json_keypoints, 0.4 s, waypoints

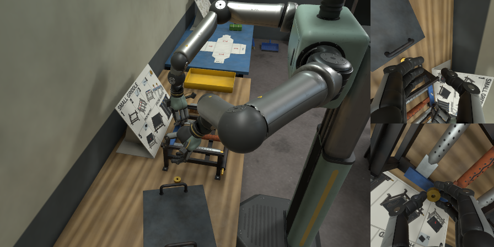R 569 -47 113, -1 0 -100, -70 71 0, 24, tips 0 -19 145, 23 12 144, 0 22 147, -23 13 144. L 515 251 195, 62 0 -79, 78 -18 61, 36, tips 0 28 145, 23 -25 147, 0 -26 147, -23 -26 147. Base. Camera 286 985 933, 18 -76 -62, -97 -23 -1
{"right": {"points": [570.0, -46.2, 232.9, 584.6, -62.2, 112.9, 553.8, -31.2, 113.0], "thumb": [0.0, -19.1, 144.7], "index": [23.0, 12.3, 144.4], "middle": [0.0, 22.2, 146.9], "ring": [-23.0, 12.8, 144.1]}, "left": {"points": [441.5, 250.6, 289.3, 537.1, 245.6, 211.7, 493.7, 255.5, 177.7], "thumb": [0.0, 27.6, 145.1], "index": [23.0, -25.5, 146.7], "middle": [0.0, -26.1, 146.9], "ring": [-23.0, -25.6, 146.5]}, "base": [0.0, 0.0, 0.000]}

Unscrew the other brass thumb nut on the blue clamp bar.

{"right": {"points": [570.1, -43.5, 233.3, 583.0, -42.4, 113.2, 554.4, -45.8, 113.5], "thumb": [0.0, -7.6, 140.8], "middle": [0.0, 11.6, 144.2], "ring": [-23.0, 12.8, 144.2]}, "left": {"points": [441.5, 250.8, 289.4, 537.4, 245.7, 212.0, 493.4, 255.8, 177.6], "thumb": [0.0, 28.7, 145.4], "index": [23.0, -25.3, 146.9], "middle": [0.0, -26.0, 147.0], "ring": [-23.0, -25.3, 146.7]}}
